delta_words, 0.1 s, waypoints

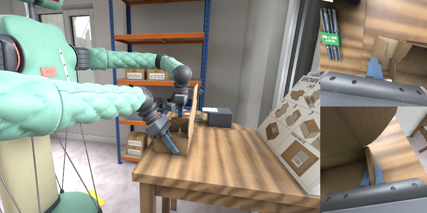R 53 287 552, 58 80 -17, -28 0 -96, 9. L 100 257 808, 0 100 0, -28 0 -96, 0. Base. Camera 1110, 0 24 97, 100 -1 0

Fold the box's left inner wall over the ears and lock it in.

R right 1 down 4 away 1 tipright 1 close 3 L right 3 down 31 away 13 cw 1 B500500500
